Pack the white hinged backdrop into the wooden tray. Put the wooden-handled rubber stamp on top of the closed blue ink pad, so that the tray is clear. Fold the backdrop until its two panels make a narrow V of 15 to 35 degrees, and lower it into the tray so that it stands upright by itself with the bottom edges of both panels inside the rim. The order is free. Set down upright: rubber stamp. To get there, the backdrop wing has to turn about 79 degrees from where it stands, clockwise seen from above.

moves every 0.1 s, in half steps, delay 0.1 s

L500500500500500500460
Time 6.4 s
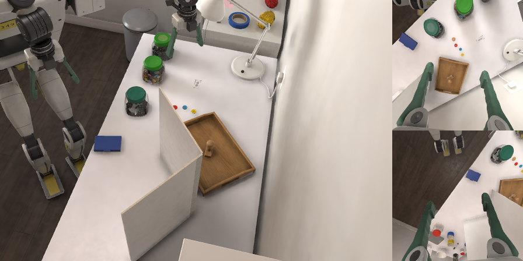C554 R402745468500600500584500555124e333657443 L506762539500600500584500555124e486674607

L503510494496502498460e500502504
L506528483491502493460e499506510
L514550469485504488460e500510514
L517570458478508483467e510530519
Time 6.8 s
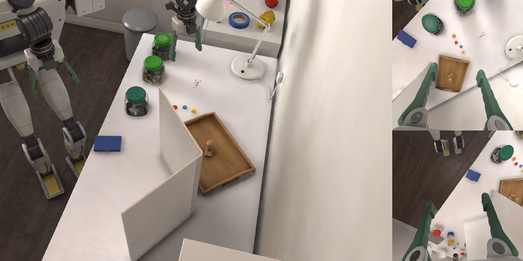C554 R402745468500600500584500555124e333657443 L507766536504600496584499554098e486674608

L520580450474508483500e521556527
L521584448470508482500
L522584448470508482500
L523582446470508482500
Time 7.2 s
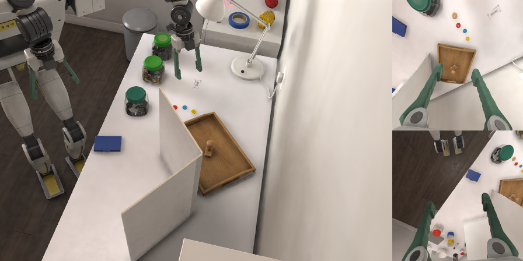C554 R402745468500600500584500555124e333657443 L512783526515596477587498548072e489685612

L524580449470508484500
L524580451468508484500
L526578449465506486500e501626540
L533576448465506488500
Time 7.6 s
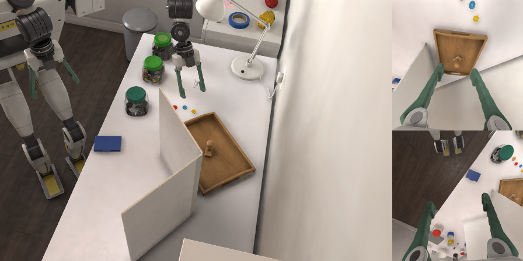C554 R402745468500600500584500555124e333657443 L517801515523586456590498544072e493708619

L539570444469506488500
L540564438471504490500e487634508
L542558435475502491500e482640496
L545552433481502492500e481634477
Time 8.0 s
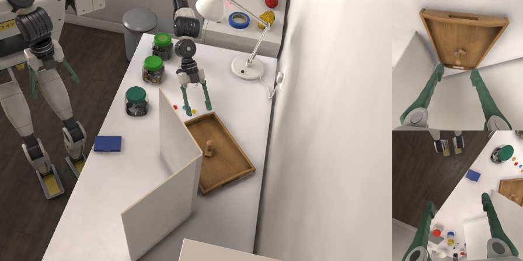C554 R402745468500600500584500555124e333657443 L525815503527573438591501541072e492733624

L538548436485502492500
L531536443489502493500
L519526462495500495500
L508510481
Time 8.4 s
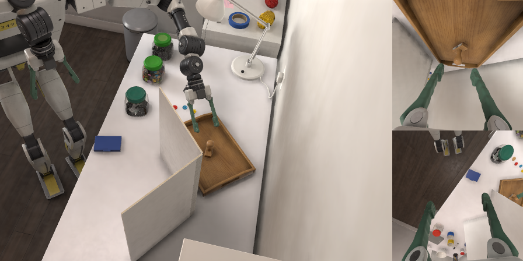C554 R402745468500600500584500555124e333657443 L533824491529566430592500539072e488758617

L500502496
hold
hold
L505514489
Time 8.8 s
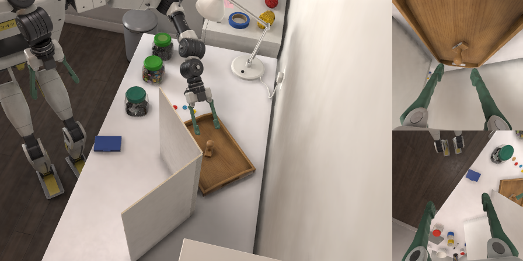C554 R402745468500600500584500555124e333657443 L533825489530565430592500539072e488761615

L509528477
L512540467
L517546464
L514542467
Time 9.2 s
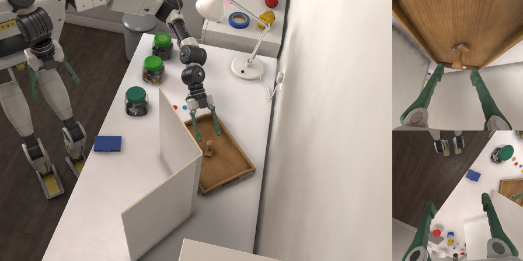C554 R402745468500600500584500555124e333657443 L536831484530565430592500539072e487767610

L509532473
L506520483
L503514488
hold
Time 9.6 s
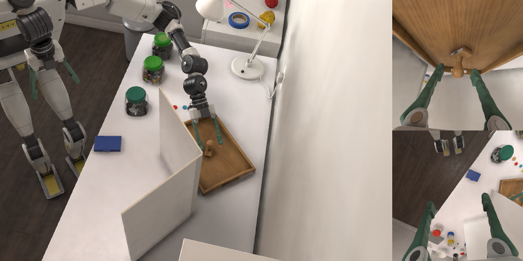C554 R402745468500600500584500555124e333657443 L538838479530565430592500539072e485773603

hold
L502500500
hold
L500500500500500500460
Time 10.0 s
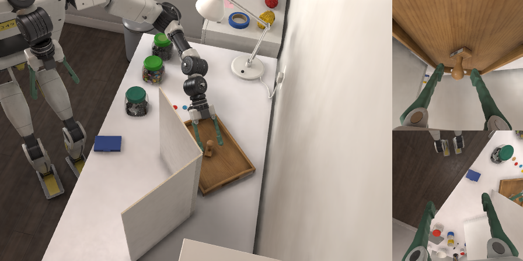C554 R402745468500600500584500555124e333657443 L538838479530565430592500539072e485774602

L498500500500500500460
L500500500500500500460
L500500500500500500460
L500500500500500500460
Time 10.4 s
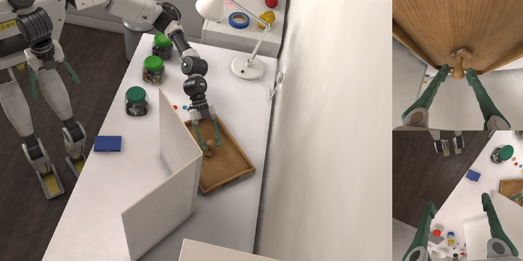C554 R402745468500600500584500555124e333657443 L538838479530565430592500539042e485774602

L500500500500500500465
hold
hold
L498498502
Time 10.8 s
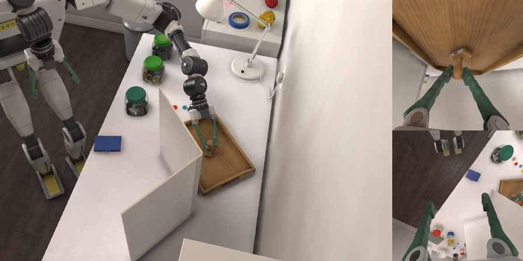C554 R402745468500600500584500555124e333657443 L538838478530565430592500539023e485774602

L491482507
L482464516
L456452527502504498500
L431448534504506499500
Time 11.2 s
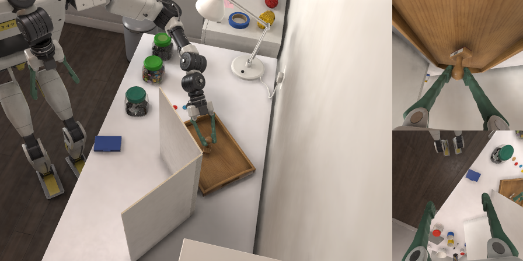C554 R402745468500600500584500555124e333657443 L535833481530565430592499539023e486772605

L415454534504506499500e510446554
L408464529504508500500
L400474524502508500500
L399480518502508500500
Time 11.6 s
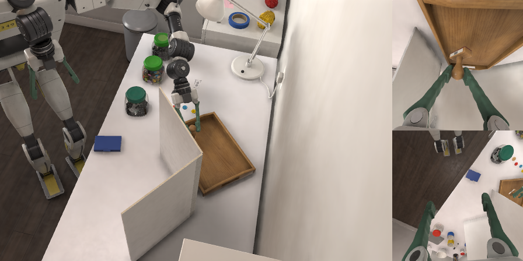C554 R402745468500600500584500555124e333657443 L516824488528567431594497535023e487761616

L398484514500510500500
L398488510500510500500
L397492505500510502500
L395498503500510502500
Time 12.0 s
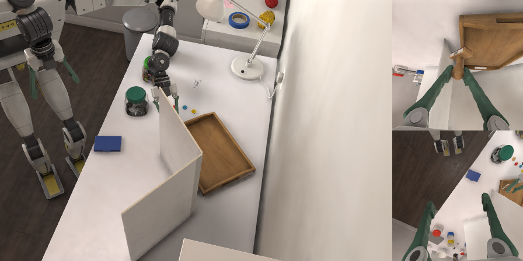C554 R402745468500600500584500555124e333657443 L494821490524567430596497529023e486757621

L393500499500510502500
L394504497500510500500
L396506495498510500500
L396510493498510502500
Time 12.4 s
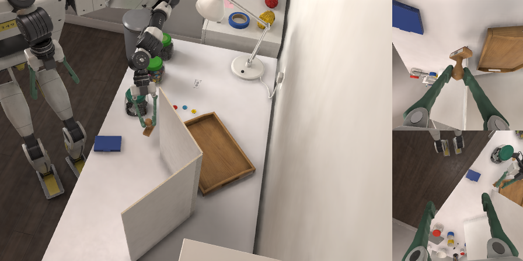C554 R402745468500600500584500555124e333657443 L471821490518567428598497522023e483765620

L396514491498510502500
L397520489498510502500
L399526488498510502500
L403530486498508502500
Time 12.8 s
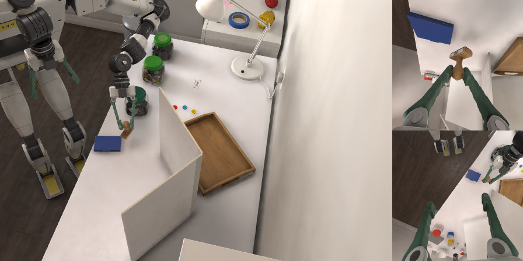C554 R402745468500600500584500555124e333657443 L448825487512566426599498515023e472781619

L417534488496506501500e390576511
L435536490496506501500e398556512
L457536493
L474532497500502500500
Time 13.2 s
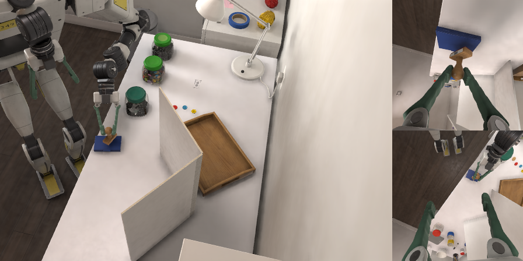C554 R402745468500600500584500555124e333657443 L432832485507565424600500510023e450797620

L488524499500502500500
L496516500
L498508500
hold
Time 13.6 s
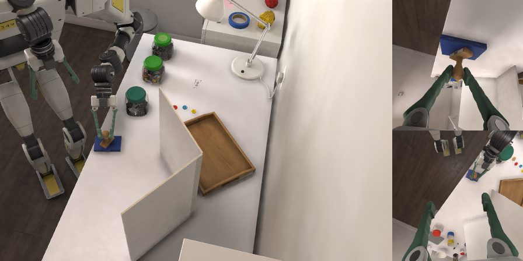C554 R402745468500600500584500555124e333657443 L429836484507565424600500509023e443801621

hold
L500504500500500500532
hold
hold
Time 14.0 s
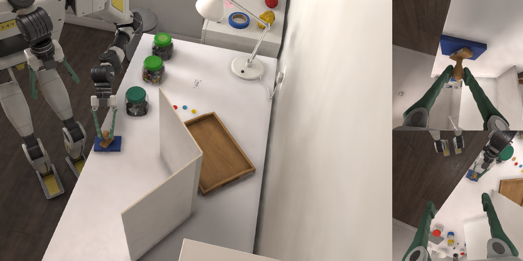C554 R402745468500600500584500555124e333657443 L429837484507565424600500509028e442801621

hold
hold
hold
L501494492500498500500
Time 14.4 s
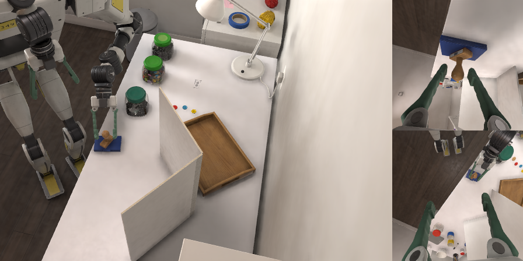C554 R402745468500600500584500555124e333657443 L429837484507565424600500509056e442801621

L505482474498494500500
L512464453492490499500
L524448436486484496500
L538438434481482494500
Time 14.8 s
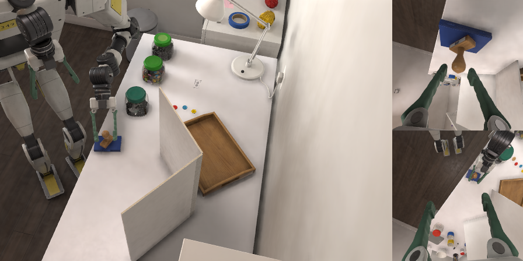C554 R402745468500600500584500555124e333657443 L431831477512561422599500514056e438805616

L555436448475482493500
L568440470471484490500
L575444495469486488500
L579446516467490488500
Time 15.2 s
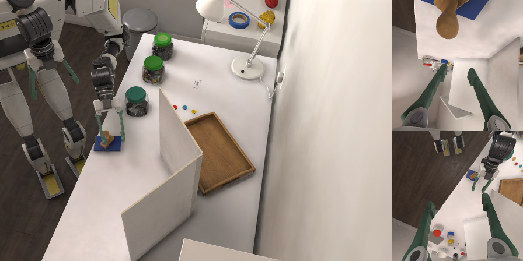C554 R402745468500600500584500555124e333657443 L444818468525545414596498527056e429810609

L579444528465492488500
L574440535467492488500
L572436539471492488500
L568430537475490491500e525468541
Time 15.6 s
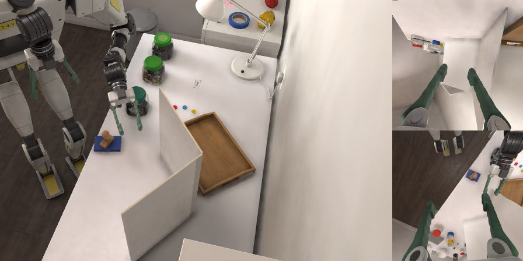C554 R402745468500600500584500555124e333657443 L460806474533522408594496533056e434804621

L565426532479488493500
L563422528480488496500
L562420524484486498500
L556426519488486499500
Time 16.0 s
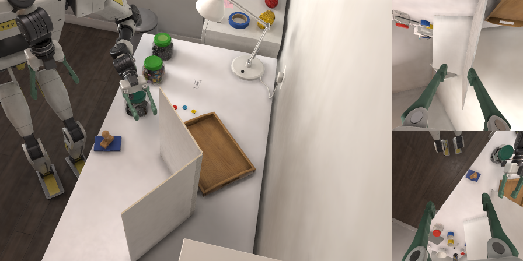C554 R402745468500600500584500555124e333657443 L474789481541506409591498541056e440797628

L545440514492488499500
L529462508496492501500
hold
L502498500
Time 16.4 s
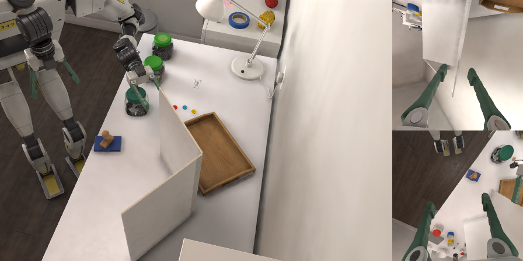C554 R402745468500600500584500555124e333657443 L482778484547502412588500547056e444796627

hold
L500500500
L507498489
L518492470
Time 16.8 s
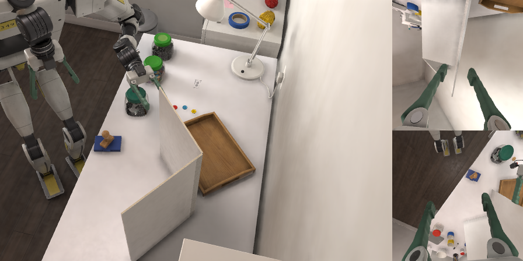C554 R402745468500600500584500555124e333657443 L483778484548502412588500548056e443796627

L527488447
L535484430
L542482423
L542482421500500500500
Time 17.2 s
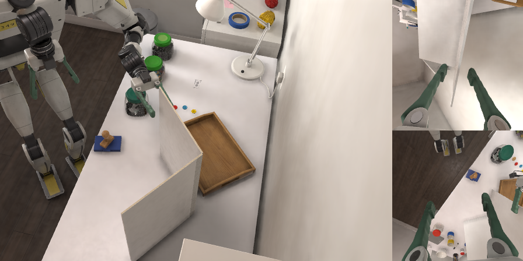C554 R402745468500600500584500555124e333657443 L489775472548502412588500548056e449800615

L537482426
L532484435
L526488451
L518492466e520494466
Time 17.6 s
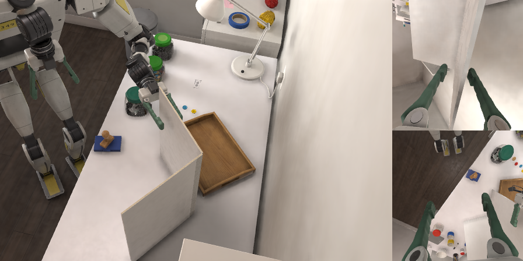C554 R402745468500600500584500555124e333657443 L498772456548501412588500548056e457802598

L510496481e514494482
L505498493e507496493
Le502500498
hold
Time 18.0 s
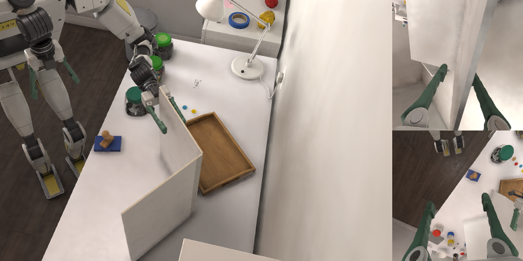C554 R402745468500600500584500555124e333657443 L500771453548502412588500548056e460802593

hold
L500500500500500500460
L500500500500500500460
L500500500500500500460
L500500500500500500460
